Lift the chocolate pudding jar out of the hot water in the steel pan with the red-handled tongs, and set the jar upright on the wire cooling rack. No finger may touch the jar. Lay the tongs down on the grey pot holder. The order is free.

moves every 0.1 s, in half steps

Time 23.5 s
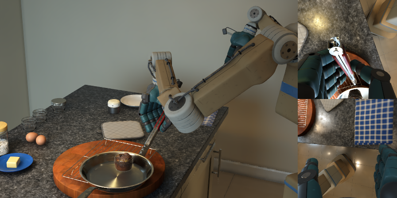C521 R600660754462591482528530591157t500404681i543593684m514593684r486593684l457593684e675633708 L517690664500600506570504428009t500520678i543485682m514485682r486485682l457485682e535641581

hold
hold
L503496495
L504496497
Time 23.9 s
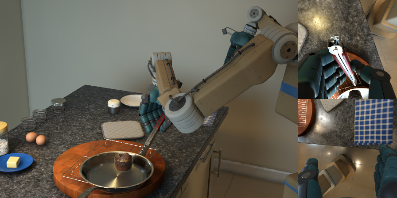C521 R600660754462591482528530591157t500404681i543593684m514593684r486593684l457593684e675633708 L517690664501600506570504428009t500520678i543485682m514485682r486485682l457485682e535641581

L502500512498500502500
L501504528497500505500
L495506541495500505500
L486508547493502507500
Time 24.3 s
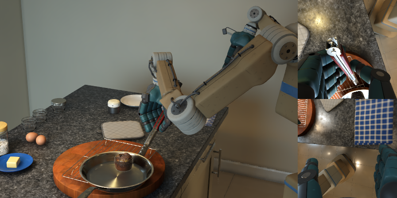C521 R600660754462591482528530591157t500404681i543593684m514593684r486593684l457593684e675633708 L516692669498600504569504428008t500519678i543485682m514485682r486485682l457485682e538646589

L479514544489502510500
L476518538488502512500t500484494i500508497m500509497r500511495l500508497
L476518528486504514500
L477518518486504514500t500487495i500507498r500506499l500507498
